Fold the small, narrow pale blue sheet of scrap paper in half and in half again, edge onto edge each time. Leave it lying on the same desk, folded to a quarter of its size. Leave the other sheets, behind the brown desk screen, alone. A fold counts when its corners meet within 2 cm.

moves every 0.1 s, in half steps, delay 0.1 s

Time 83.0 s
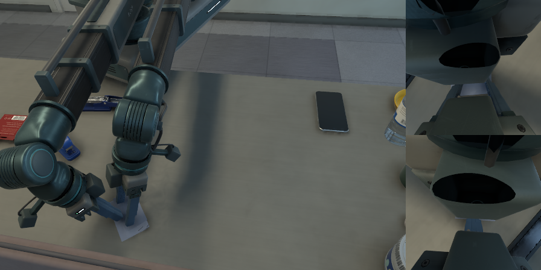C548 R446647325529595515546500411000e431587341 L449647327472595484452500588050e469587362

L505500504
L507500504
L509500507
L509500507
hold
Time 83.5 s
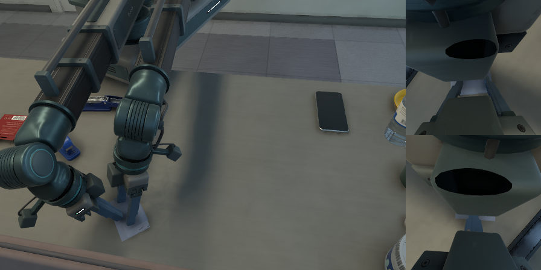C548 R446647325529595515546500411000e431587341 L449647328472595484452500588050e470587363

hold
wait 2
R499494504504502495500
R497490503507506490500
R494488500505512491500
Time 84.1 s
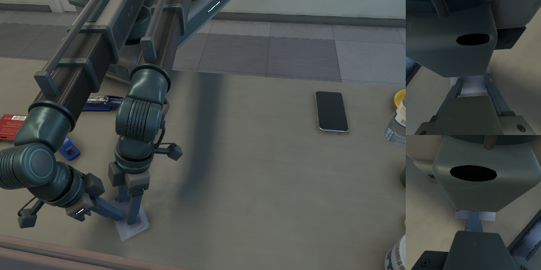C548 R446647325530594515546500411000e430588341 L450647328471594484452500587050e470588363

R490492499502518494500 L504498501
R486494498503522497500 L502494501499500504500
R484492498503524497500 L502488501495500511500
R482492497501524496500 L503482503492500514500
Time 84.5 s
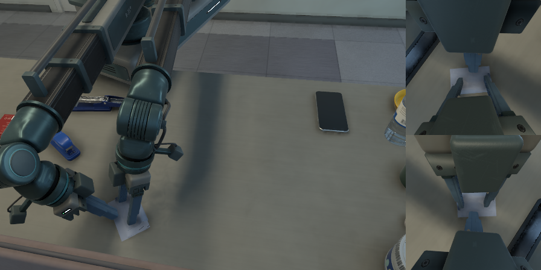C548 R444645325536592514536500407000e425588341 L450647328471594484452500588050e471588363

R480490498502522494500 L505478505489500516500
R480490498502520494500 L507478506489500516500
R480490498500518494500 L509478507492500514500
R484492500499512496500 L510480507492500512500
